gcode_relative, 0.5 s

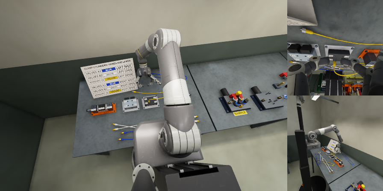R 555 60 110, -49 -5 -87, 8 -100 1, 27, tips 0 -26 158, 30 122 159, 0 24 160, -30 125 157. Base. Head -7 62. Camera 4 149 980, 47 -6 -88, -13 -99 0

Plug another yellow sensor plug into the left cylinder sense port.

G91 G1 X-1.4 Y14.0 Z-12.3 A2.2 B-21.6 C25.4 S26.9
